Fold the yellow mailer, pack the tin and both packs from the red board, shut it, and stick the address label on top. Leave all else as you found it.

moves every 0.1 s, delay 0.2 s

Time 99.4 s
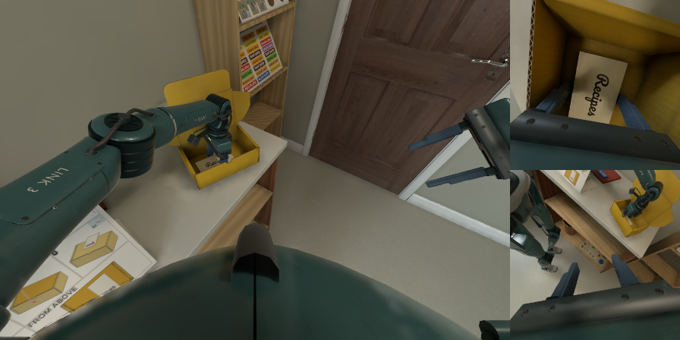C550 R574570314429569513476459588060e633535235 L465637372485598491447500585088e447556312 E500550

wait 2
L500478500
L500456500
L500446500
L498451497
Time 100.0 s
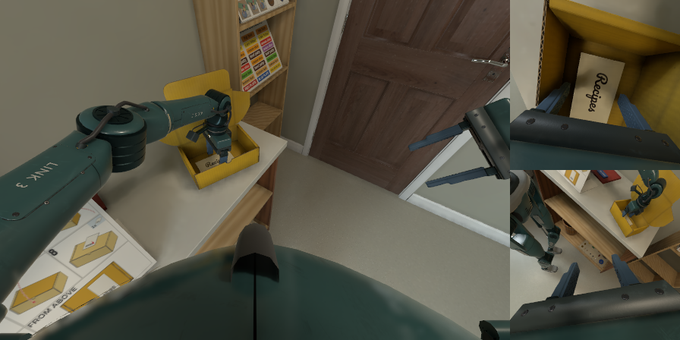C550 R574570314429569513476459588060e633535235 L465631372485598491447500585088e444553313 E500550

L483468486e462469498
L467487473e445475492
L459496466500499499500
L459497464500499499497
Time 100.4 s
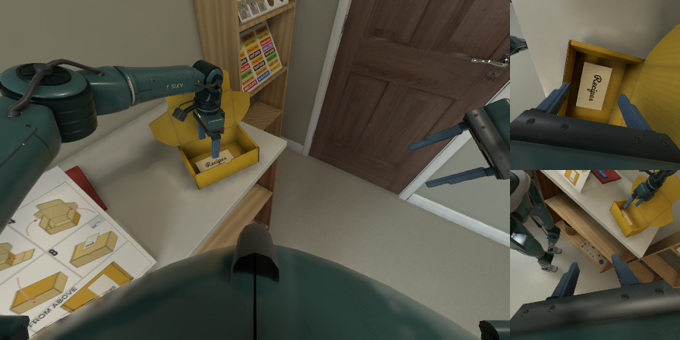C550 R574571314429569513476459588060e633535235 L460614368485598491447499585088e430539314 E500550

L459496464499499500500
L458496465
L455497469499498500500
L453497473
